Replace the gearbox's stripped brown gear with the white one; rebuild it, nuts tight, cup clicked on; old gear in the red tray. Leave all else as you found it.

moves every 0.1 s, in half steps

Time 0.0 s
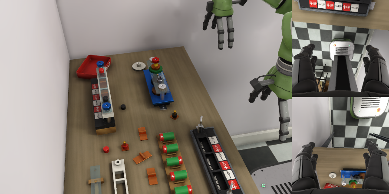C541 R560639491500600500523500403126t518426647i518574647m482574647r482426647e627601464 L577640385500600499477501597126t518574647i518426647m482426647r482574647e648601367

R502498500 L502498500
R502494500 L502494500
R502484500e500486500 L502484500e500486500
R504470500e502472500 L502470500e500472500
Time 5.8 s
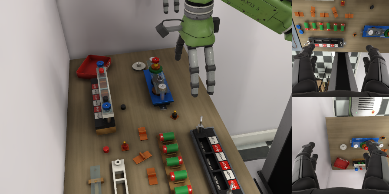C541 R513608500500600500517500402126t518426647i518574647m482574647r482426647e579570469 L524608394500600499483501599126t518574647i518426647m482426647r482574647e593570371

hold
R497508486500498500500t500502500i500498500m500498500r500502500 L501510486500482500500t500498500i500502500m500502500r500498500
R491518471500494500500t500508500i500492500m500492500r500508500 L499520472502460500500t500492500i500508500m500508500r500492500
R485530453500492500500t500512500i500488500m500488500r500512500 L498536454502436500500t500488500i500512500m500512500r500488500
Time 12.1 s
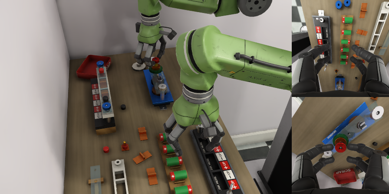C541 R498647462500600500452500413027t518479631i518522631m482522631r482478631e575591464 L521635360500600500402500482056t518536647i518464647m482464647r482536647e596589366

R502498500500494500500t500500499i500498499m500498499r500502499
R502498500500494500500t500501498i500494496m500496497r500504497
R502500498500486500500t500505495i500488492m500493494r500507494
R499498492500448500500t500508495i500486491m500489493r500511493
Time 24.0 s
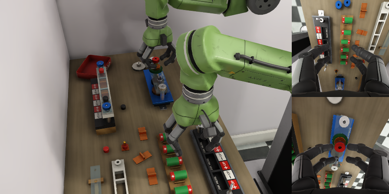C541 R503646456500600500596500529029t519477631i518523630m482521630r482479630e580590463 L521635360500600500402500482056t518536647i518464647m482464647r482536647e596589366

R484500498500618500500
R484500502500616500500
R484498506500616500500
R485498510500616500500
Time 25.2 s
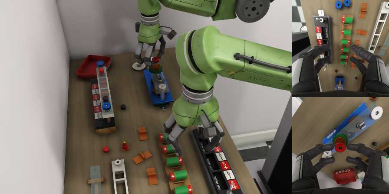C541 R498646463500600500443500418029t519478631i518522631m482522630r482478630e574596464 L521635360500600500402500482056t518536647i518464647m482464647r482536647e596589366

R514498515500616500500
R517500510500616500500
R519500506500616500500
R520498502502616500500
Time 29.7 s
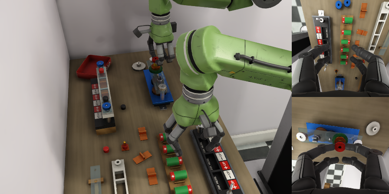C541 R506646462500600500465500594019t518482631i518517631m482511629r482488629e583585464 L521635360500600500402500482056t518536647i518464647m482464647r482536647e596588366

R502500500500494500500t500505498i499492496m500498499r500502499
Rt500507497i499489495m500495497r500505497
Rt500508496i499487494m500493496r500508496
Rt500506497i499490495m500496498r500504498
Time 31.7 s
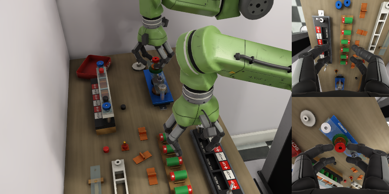C541 R499646457501600500579499439029t518478630i518523631m482522630r482478630e575594463 L521635360500600500402500482056t518536647i518464647m482464647r482536647e596588366

R491500513500616500500
R496500517500616500500
R498498518502618500500
R502498518502618500500
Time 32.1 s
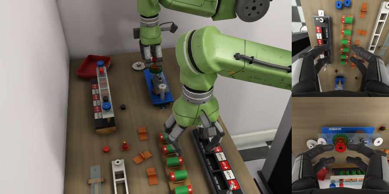C541 R498646460500600500509500400029t518478630i518523631m482522630r482478630e573596463 L521635360500600500402500482056t518536647i518464647m482464647r482536647e596588366

R506498518500618500500
R508500517500616500500
R512500515500616500500
R515500513500618500500
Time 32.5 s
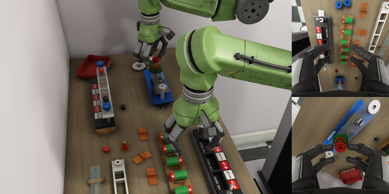C541 R499646463500600500432500426029t518478630i518523631m482522630r482478630e574598464 L521635360500600500402500482056t518536647i518464647m482464647r482536647e596588366

R517498510500618500500
R519498506500616500500
R520498502502616500500
R520500498500610500500
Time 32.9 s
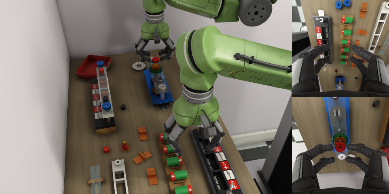C541 R502646465500600500400500500029t518478630i518523631m482522630r482478630e578600464 L521635360500600500402500482056t518536647i518464647m482464647r482536647e596588366

R514500499500572500500
hold
hold
hold
R500498500500498500500t500505500i500495500m500496500r500505500
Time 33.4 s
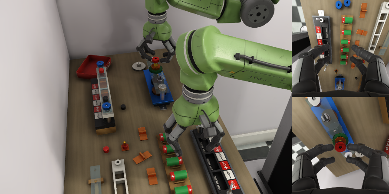C541 R504646465500600500405500532029t518478630i518523631m482522630r482478630e579601464 L521635360500600500402500482056t518536647i518464647m482464647r482536647e596588366

R500498500500496500500
R500498500500494500500i500495500m500496500
R502500500500494500500t500498500i500495500m500496500r500505500
R502500500500494500500i500500499m500496501
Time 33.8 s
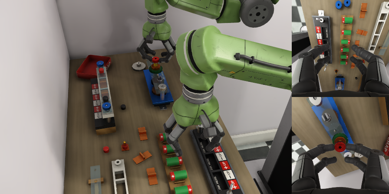C541 R503646465500600500404500528021t518481631i518518631m482517630r482484630e578601464 L521635360500600500402500482056t518536647i518464647m482464647r482536647e596588366

R500500500500486500500t500500499i500497498m500498499r500502499
R494498501500450500500t500504498i500493496m500495497r500504497
R488498499500410500500t500507497i500488495m500492495r500508495
R486498497500386500500i500489495r500507496
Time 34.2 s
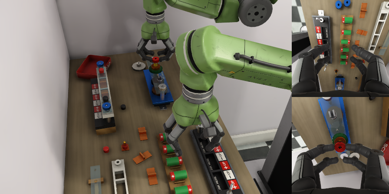C541 R502646465500600500400500496020t518481630i518517630m482512628r482489628e577600464 L521635360500600500402500482056t518536647i518464647m482464647r482536647e596588366

R485498493500380500500t500506497
R487498489498380500500i500489495
R489498487498380500500r500501500
R492498485500382502500
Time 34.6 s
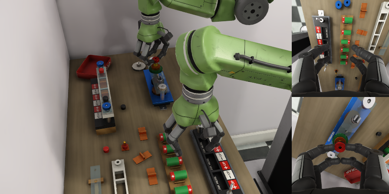C541 R498646463501600500437500422019t518482630i518517630m482508626r482493626e574598464 L521635360500600500402500482056t518536647i518464647m482464647r482536647e596588366

R496498482500382502500
R500498482500380500500
R504498482500380500500
R506498483500380500500
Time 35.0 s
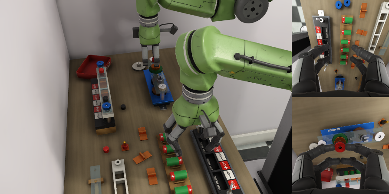C541 R497646459500600500516500401019t518482630i518517630m482508626r482493626e573596463 L521636360500600500402500482056t518536647i518464647m482464647r482536647e596588366

R511496485498380500500
R515496486498380500500
R517496490498382502500
R518496494500382502500
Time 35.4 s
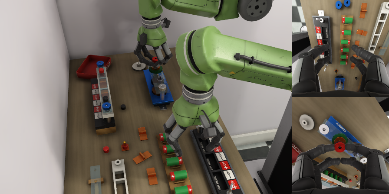C541 R500646456500600500584499446019t518482630i518517630m482508626r482493626e576594463 L521636360500600500402500482056t518536647i518464647m482464647r482536647e596588366

R520496496500380502500
R520496500500380500500
R518496504500382500500
R519496508500382500500
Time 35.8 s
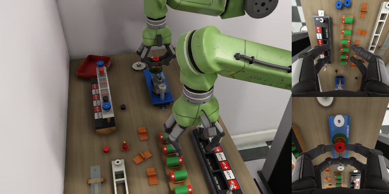C541 R503646456501600500596499527019t518482630i518517630m482508626r482493626e579592463 L521635360500600500402500482056t518536647i518464647m482464647r482536647e596588366

R517496510500380502500
R513496513500380502500
R512496515500382500500
R508498517500382500500t500510497i500485494m500495499r500505499
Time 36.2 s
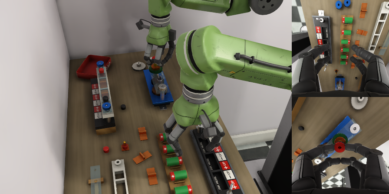C541 R506645458500600500544500590018t518482630i518516630m482508626r482493626e583590464 L521635360500600500402500482056t518536647i518464647m482464647r482536647e596588366

R506498518500388500500
R503498512500426500500
hold
Rt500507496i500488494m500499500r500501500
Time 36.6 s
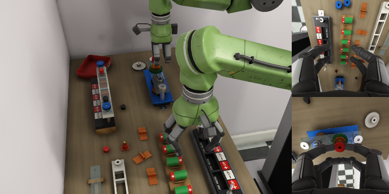C541 R506645461500600500492500600018t518482631i518516631m482507627r482494627e583588464 L521636360500600500402500482056t518536647i518464647m482464647r482536647e596588366

R504500500t500506497i500490495m500501501r500499501
R504500500500500500500t500505498i500492497m500502502r500498502
Rt500504498i500493497m500503501r500497501
R502494500i500494497m500503501r500497501
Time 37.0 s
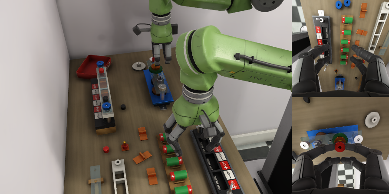C541 R507645460500600500492500600018t518482631i518516632m482509628r482492628e583588464 L521635360500600500402500482056t518536647i518464647m482464647r482536647e596588366

R502484500t500503498m500503501r500497501
R502474500i500494497
R502468500t500505498i500491496m500499500r500501500
R490470505500502500500t500508497i500489495m500495498r500505498
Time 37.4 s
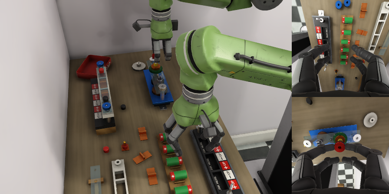C541 R507641460500600500492500600019t518482631i518516631m482511629r482490629e583587464 L521635360500600500402500482056t518536647i518464647m482464647r482536647e596588366

R472480517500504500500t500510496i500486493m500492496r500508496
R443502534500506500500
R417526550500510500500t500508496i500488494m500498499r500502499
R399548560500510500500t500506497i500490495m500501500r500499500
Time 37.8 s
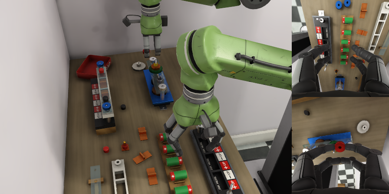C541 R496641466501600500497500600018t518483631i518516631m482507627r482494627e572586465 L521635360500600500402500482056t518536647i518464647m482464647r482536647e596588366

R394564565500512500500t500505497i500491496m500502501r500498501
R399578560500512502500t500504497i500493496m500503501r500497501
R409590555500512504500t500504498i500494497m500503501r500497501
R430592543500510504500m500503501r500497501
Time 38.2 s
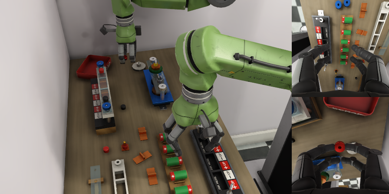C541 R475657479502600499504500600019t518482631i518517631m482509628r482491628e550585469 L521636360500600500402500482056t518536647i518464647m482464647r482536647e596588366

R455588529500508504500t500505498i500492497m500500501r500500501
R477572512502506504500t500507497i500489495m500497499r500503499
R494548505t500508496i500488494m500495497r500505497
R500524500
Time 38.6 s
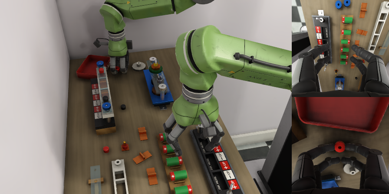C541 R468672483502600500509500600018t518482631i518516631m482508628r482493628e540584472 L521635360500600500402500482056t518536647i518464647m482464647r482536647e596588366

R504508498500500504500i500489495m500499499r500501499
R504502498t500506497i500490495
hold
Ri500489495
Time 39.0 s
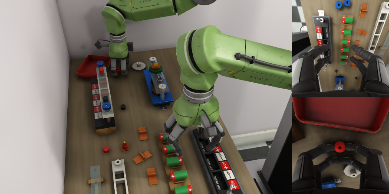C541 R469673483500600500509500600018t518482631i518516631m482508627r482493627e541585472 L521635360500600500402500482056t518536647i518464647m482464647r482536647e596588366

Rt500503499i500494498
R502500500t500501500i500499500
Rt500499500i500501500m500501500r500499500
Rt500498500i500502500m500502500r500498500
Rt500498500i500502500m500503500r500497500
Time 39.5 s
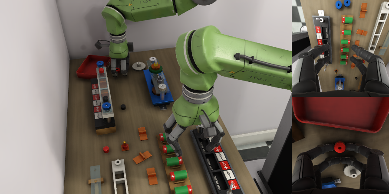C541 R469673483500600500509500600022t518480631i518518631m482509627r482492627e541585471 L521636360500600500402500482056t518536647i518464647m482464647r482536647e596588366

Rt500497500i500502500m500503500r500497500
Rt500493500i500508500m500512502r500487502
Rt500494500i500509500m500512503r500487503
Rt500498500i500506500m500511503r500488503
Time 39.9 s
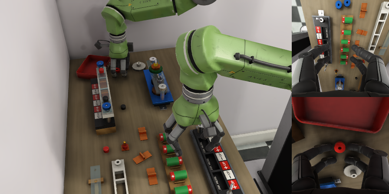C541 R469673483500600500509500600035t518474631i518525631m482519629r482481629e541585471 L521635360500600500402500482056t518536647i518464647m482464647r482536647e596588366

Ri500502500
Rm500503501
hold
Rm500501500
hold
R502490500
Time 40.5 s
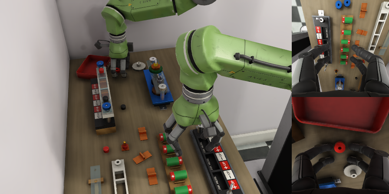C541 R469673483500600500509500600035t518475631i518526631m482524631r482477630e541585471 L521635360500600500402500482056t518536647i518464647m482464647r482536647e596588366

R502476500
R506448495500512500500i500498499
R515416486500534500500
R531394471500558500500
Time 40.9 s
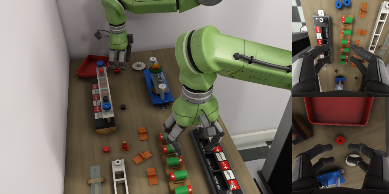C541 R470661481499600500524500597033t518475631i518525630m482524630r482477630e545585471 L521636360500600500402500482056t518536647i518464647m482464647r482536647e596588366

R556388452500578498500i500499500
R576400436500590498500
R589416427500594498500
R599440424500594496500
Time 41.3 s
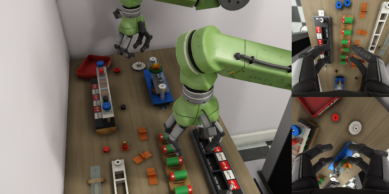C541 R485642468499600501576501565033t518475631i518524630m482524630r482477630e561587466 L521635360500600500402500482056t518536647i518464647m482464647r482536647e596588366

R605462421498594496500
R592490431498586498500
R568520451500572498500
R539540472500550496500
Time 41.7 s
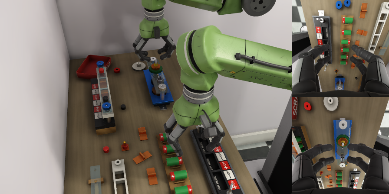C541 R502641456499600501599501515033t518475631i518524630m482524630r482477630e577591463 L521635360500600500402500482056t518536647i518464647m482464647r482536647e596588366

R517548486498524496500
R506544495498508498500
R502540500
R504528502
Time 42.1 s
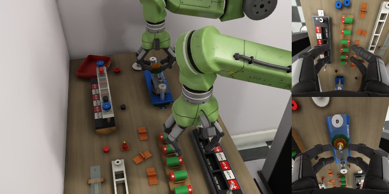C541 R502650455501600500600499508033t518475631i518524630m482524630r482477630e579594463 L521636360500600500402500482056t518536647i518464647m482464647r482536647e596588366

hold
hold
R502498500
hold
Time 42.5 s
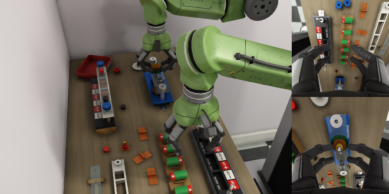C541 R503651455500600500600500508033t518475631i518524630m482524630r482477630e579595463 L521635360500600500402500482056t518536647i518464647m482464647r482536647e596588366

R500500500t500505500i500495500m500495500r500505500
hold
Ri500495500m500495500r500505500
Rt500499499i500495500m500495500r500505500
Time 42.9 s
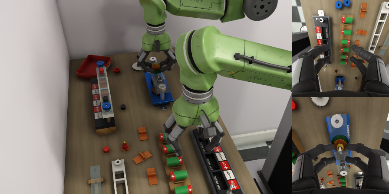C541 R502651455500600500600500508026t518479631i518521631m482519630r482481630e579595463 L521636360500600500402500482056t518536647i518464647m482464647r482536647e596588366

Rt500498499i500500499m500495500r500505500
Ri500500499m500495500r500505500
Ri500501500m500495500r500505500
Rm500495500r500505500
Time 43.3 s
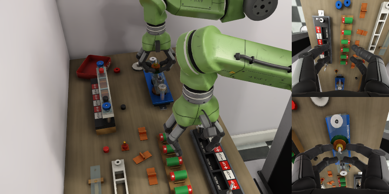C541 R503651455500600500600500508027t518477630i518520630m482513631r482487631e579595463 L521635360500600500402500482056t518536647i518464647m482464647r482536647e596588366

Rm500495500r500505500
Rm500495500r500505500
Rm500495500r500505500
Rm500495500r500505500
